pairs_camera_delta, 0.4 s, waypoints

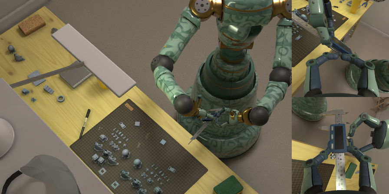R 230 83 1681, 59 33 74, 79 -6 -61, 24, tips 0 -21 95, 0 14 96. L 258 76 1696, -78 5 62, 26 -88 40, 3, tips 0 6 83, 0 -8 84. Camera 1629, -4 -52 -85

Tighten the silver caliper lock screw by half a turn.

R: position x=+4 y=+0 z=-1 rotation rx=+0.0 ry=+0.3 rz=-0.2 grip=-14 thumb thumb_x=+0 thumb_y=+32 thumb_z=-18 index index_x=+0 index_y=-34 index_z=-25 | L: position x=-4 y=+0 z=+0 rotation rx=-12.1 ry=+0.9 rz=+9.9 grip=-2 thumb thumb_x=+0 thumb_y=-14 thumb_z=-12 index index_x=+0 index_y=+22 index_z=-21
